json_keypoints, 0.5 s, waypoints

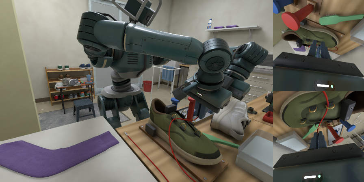R 534 -56 935, -20 41 -89, -97 1 23, 5. L 536 -13 945, -22 -44 -87, 97 -1 -24, 16. Base. Camera 722 -453 1129, -77 55 -31, 57 82 5
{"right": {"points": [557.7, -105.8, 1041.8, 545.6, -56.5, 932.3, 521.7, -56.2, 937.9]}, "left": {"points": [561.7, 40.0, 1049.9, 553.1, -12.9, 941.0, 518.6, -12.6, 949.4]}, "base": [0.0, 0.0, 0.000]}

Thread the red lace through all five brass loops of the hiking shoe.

{"right": {"points": [576.8, -158.2, 1032.8, 570.1, -129.7, 916.1, 550.3, -129.5, 918.9]}, "left": {"points": [578.2, 11.6, 1030.7, 580.8, -59.6, 932.5, 545.7, -59.3, 937.8]}, "base": [-0.1, -0.1, 0.000]}
